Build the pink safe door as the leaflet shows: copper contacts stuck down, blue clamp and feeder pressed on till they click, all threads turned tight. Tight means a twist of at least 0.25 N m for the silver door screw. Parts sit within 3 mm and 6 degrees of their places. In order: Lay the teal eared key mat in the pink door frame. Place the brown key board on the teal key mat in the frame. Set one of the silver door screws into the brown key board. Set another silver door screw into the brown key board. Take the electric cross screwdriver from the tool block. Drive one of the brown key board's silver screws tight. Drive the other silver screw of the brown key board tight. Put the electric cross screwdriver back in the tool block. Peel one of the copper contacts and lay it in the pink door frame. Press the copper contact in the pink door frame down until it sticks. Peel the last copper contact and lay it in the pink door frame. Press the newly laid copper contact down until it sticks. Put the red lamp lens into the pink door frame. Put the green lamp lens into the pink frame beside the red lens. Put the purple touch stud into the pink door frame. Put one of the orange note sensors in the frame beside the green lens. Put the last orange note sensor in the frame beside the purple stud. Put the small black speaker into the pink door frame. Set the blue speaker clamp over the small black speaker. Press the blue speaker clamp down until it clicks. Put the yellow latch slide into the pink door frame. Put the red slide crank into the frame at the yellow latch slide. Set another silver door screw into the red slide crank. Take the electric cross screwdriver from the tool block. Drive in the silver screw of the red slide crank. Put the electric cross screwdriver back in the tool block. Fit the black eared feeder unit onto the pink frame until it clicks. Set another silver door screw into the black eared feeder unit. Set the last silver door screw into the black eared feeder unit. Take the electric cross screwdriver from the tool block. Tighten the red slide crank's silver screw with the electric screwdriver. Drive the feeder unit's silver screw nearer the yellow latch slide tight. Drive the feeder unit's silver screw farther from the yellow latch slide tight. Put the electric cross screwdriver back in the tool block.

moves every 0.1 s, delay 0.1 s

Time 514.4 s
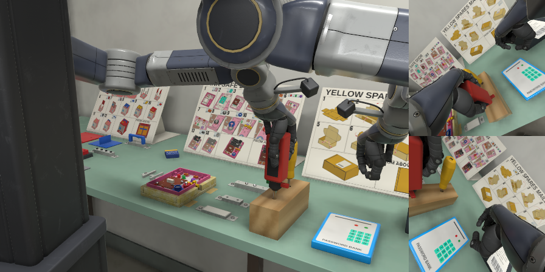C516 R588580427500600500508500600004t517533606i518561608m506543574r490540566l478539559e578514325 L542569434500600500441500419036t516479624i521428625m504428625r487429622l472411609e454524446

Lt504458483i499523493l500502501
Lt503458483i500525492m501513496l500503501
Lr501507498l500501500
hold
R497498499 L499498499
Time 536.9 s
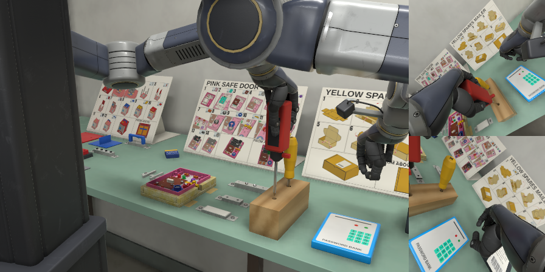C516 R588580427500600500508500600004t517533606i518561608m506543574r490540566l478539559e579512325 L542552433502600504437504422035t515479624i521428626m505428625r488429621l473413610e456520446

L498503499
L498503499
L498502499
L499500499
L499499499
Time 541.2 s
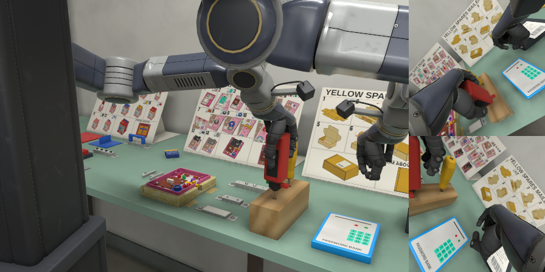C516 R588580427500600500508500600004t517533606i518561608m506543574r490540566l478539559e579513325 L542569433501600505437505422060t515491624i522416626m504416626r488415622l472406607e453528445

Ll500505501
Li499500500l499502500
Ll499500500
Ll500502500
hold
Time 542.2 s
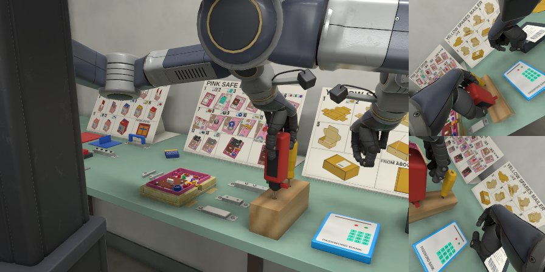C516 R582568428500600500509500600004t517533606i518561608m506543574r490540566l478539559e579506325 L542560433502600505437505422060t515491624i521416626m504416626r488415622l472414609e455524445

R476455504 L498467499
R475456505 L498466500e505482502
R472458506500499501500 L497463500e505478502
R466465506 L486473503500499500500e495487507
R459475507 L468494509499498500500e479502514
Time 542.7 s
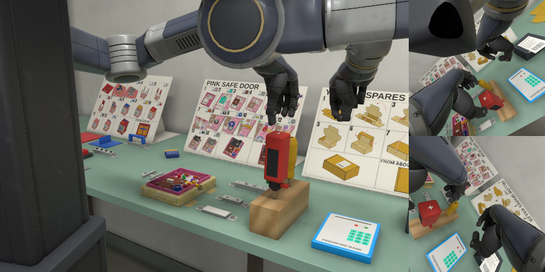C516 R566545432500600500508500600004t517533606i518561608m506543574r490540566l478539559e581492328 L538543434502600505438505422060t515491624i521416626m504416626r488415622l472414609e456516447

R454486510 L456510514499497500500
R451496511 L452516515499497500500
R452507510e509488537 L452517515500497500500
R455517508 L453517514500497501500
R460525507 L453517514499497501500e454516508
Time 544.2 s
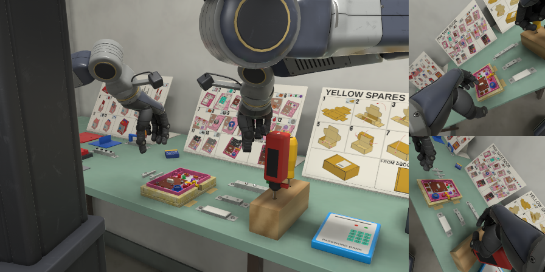C516 R524568441500600500508500600004t517533606i518561608m506543574r490540566l478539559e588502373 L461570459501600501452502413060t515491624i521416626m504416626r488415622l472414609e374539441

L453517515500497501500e453497460
L453516515500497500500e457494457
L453516514499497500500e463492456
L453516514499497500500e469489457
L453517515500497500500e474487460
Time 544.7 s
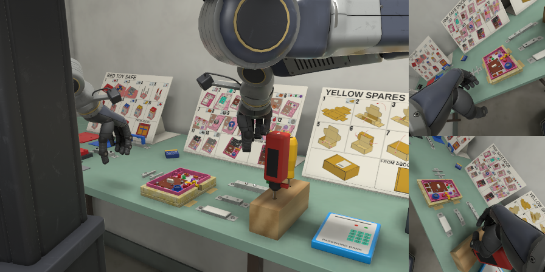C516 R524568441500600500508500600004t517533606i518561608m506543574r490540566l478539559e588502373 L439579467501600500456501410060t515491624i521416626m504416626r488415622l472414609e352536417

L460514512500497500500
L473509508
L486504504500499501500
hold
hold
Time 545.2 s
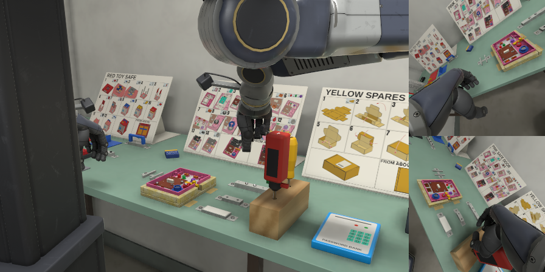C516 R524568441500600500508500600004t517533606i518561608m506543574r490540566l478539559e588502373 L426583471500600500458500409060t515491624i521416626m504416626r488415622l472414609e346532408

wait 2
L500500499
hold
R501500498 L501500499
L502500499
hold
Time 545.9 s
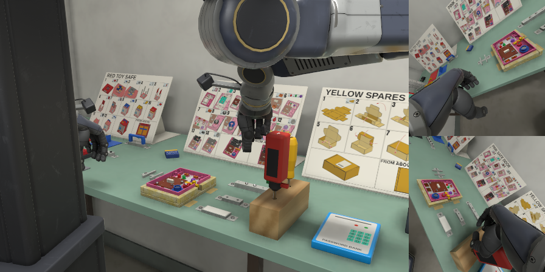C516 R524568441500600500508500600004t517533606i518561608m506543574r490540566l478539559e588502372 L427584471500600500459500409060t515491624i521416626m504416626r488415622l472414609e347532408

L500500499
hold
L499499499
R500495499e500494502 L500495499e500495500
R500487499e500486502 L500487499e500487500
R500480499e500480502 L500480499e500480501
R500475499e500477501 L500475499e499477501
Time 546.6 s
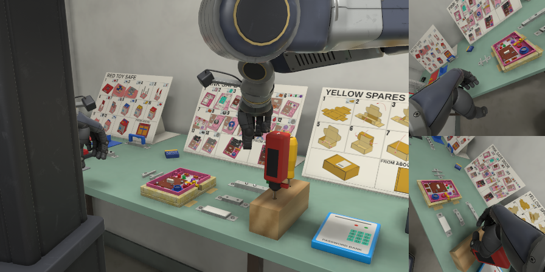C516 R524563441500600500508500600004t517533606i518561608m506543574r490540566l478539559e588496372 L427579471500600500459500409060t515491624i521416626m504416626r488415622l472414609e347527408

R500471499e500474500 L500471499e499475502
R500473499e500475501 L500474499e499476501
R500477499e500478501 L500477499e500478501
R500480499e500480501 L500480499e500479500
R500485499e500483502 L500485499e501482499
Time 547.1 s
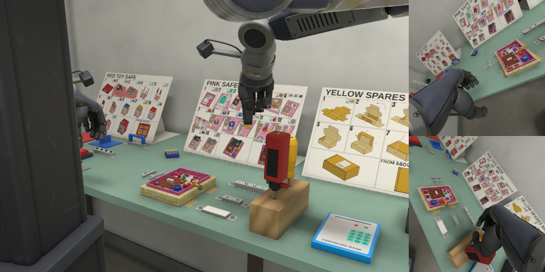C516 R524551441500600500508500600004t517533606i518561608m506543574r490540566l478539559e588483372 L427566471500600500459500409060t515491624i521416626m504416626r488415622l472414609e346515408

L500493499e501490500
hold
hold
hold
hold
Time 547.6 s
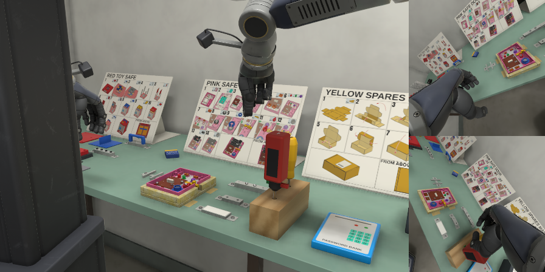C516 R525548441500600500508500600004t517533606i518561608m506543574r490540566l478539559e588481372 L427564471500600500459500409060t515491624i521416626m504416626r488415622l472414609e347512408

hold
B501503499
B504507498
B507513496
B509519494
B512526492
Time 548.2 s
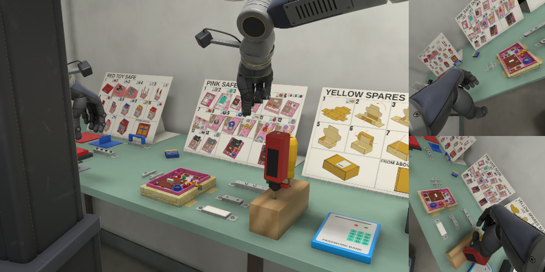C516 R523548443500600500509500600004t517533606i518561608m506543574r490540566l478539559e584481375 L425563474500600500458500409060t515491624i521416626m504416626r488415622l472414609e343512413

B515531490
B518535488
B520540487
B522544486
B524548484
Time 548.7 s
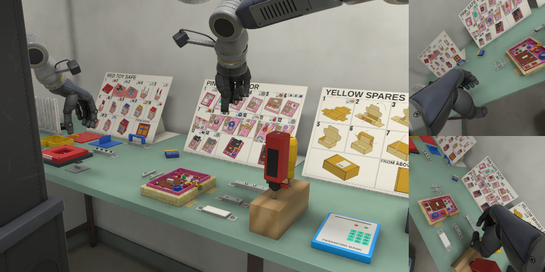C516 R510548455500600500513500599004t517533606i518561608m506543574r490540566l478539559e568481384 L414563490500600500454500411060t515491624i521416626m504416626r488415622l472414609e329512434

B526552483
B528556482
R498499500 B530559481
B531561480
B532562480
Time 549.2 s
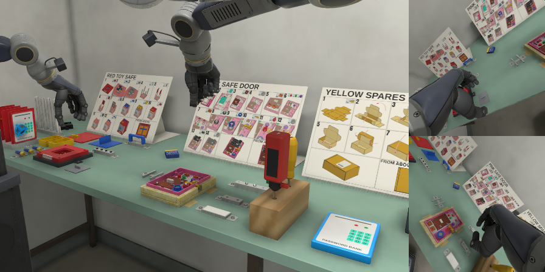C516 R490548476500600500520500598004t517533606i518561608m506543574r490540566l478539559e544481400 L397563518500600500447500415060t515491624i521416626m504416626r488415622l472414609e309512466

L499499499 B532563480
B532564479
B533565479
B533565479
B532564479
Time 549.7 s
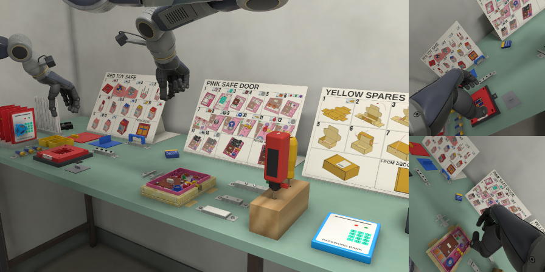C516 R470548500500600500528500596004t517533606i518561608m506543574r490540566l478539559e518481420 L381563549500600500441500419060t515491624i521416626m504416626r488415622l472414609e290512504

B532562480
B531561481
B530559481
B528556481
B526552483
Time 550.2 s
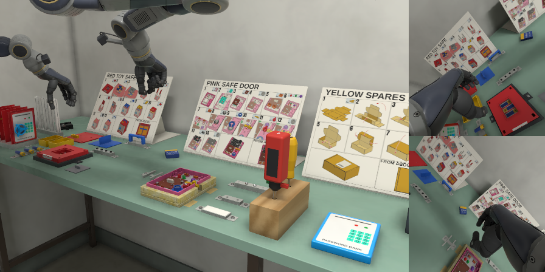C516 R455548522500600500535500594004t517533606i518561608m506543574r490540566l478539559e496481440 L369563577500600500435500424060t515491624i521416626m504416626r488415622l472414609e274512541

B524548485
B522545486
B520541487
B518536488
B516530490
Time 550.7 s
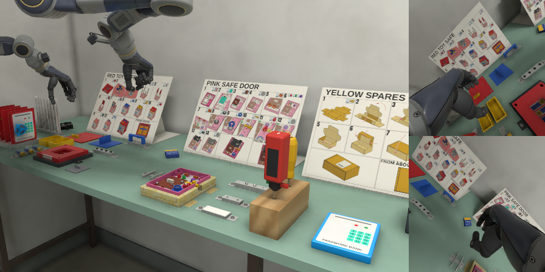C516 R444548540500600500540500592004t517533606i518561608m506543574r490540566l478539559e481481455 L361563600500600500431500427060t515491624i521416626m504416626r488415622l472414609e264512568

B513525492
B509520493
B506514495
B504508497
hold
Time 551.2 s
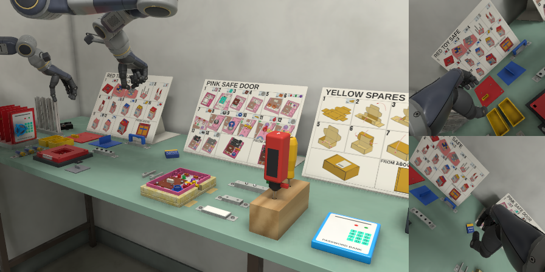C516 R439548549500600500542500591004t517533606i518561608m506543574r490540566l478539559e475481462 L358563611500600500429500429060t515491624i521416626m504416626r488415622l472414609e261512580

hold
hold
Lt500501500i501498500m500499500
Lt500506501i501492501m501495500r500510498l501503501
Lt500514500i502485500m501488500r500528486l502520499
